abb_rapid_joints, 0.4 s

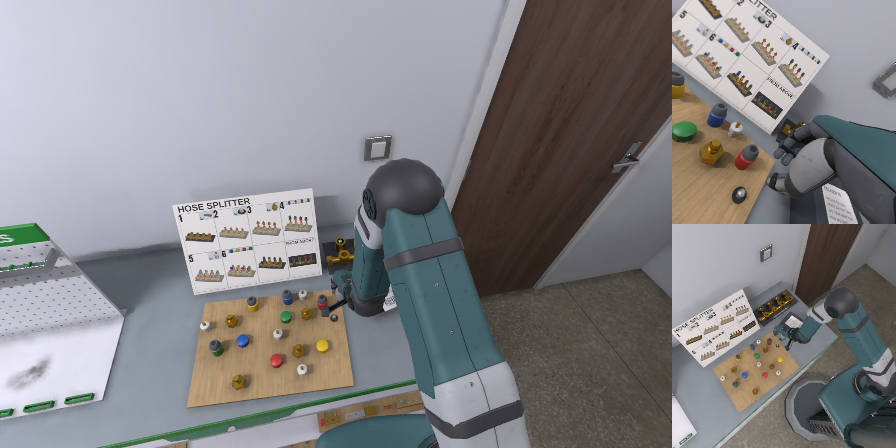R joints -16 50 126 -39 10, 515 156 105, 7 13 -99, 98 15 9, 21, tips 15 29 124, 24 65 125, 7 65 126. Torso joints 835. Base. Camera 20 172 928, 69 -1 -72, -2 -100 0
MoveAbsJ [-16.5,49.7,126.3,-38.8,10.0], vmax, fine, tool0;
g_MoveTo 21.2;
Set_thumb [15.2,28.9,124.4];
Set_index [23.6,65.0,125.3];
Set_middle [6.8,65.3,125.7];
Set_torso [835.4];
Set_base [0.0,0.0,0.0];

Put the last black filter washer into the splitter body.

MoveAbsJ [-18.6,52.2,127.7,-42.6,11.5], vmax, fine, tool0;
g_MoveTo 21.1;
Set_thumb [15.1,29.0,124.4];
Set_index [23.3,65.3,125.4];
Set_middle [6.8,65.1,125.6];
Set_base [0.2,0.0,0.0];
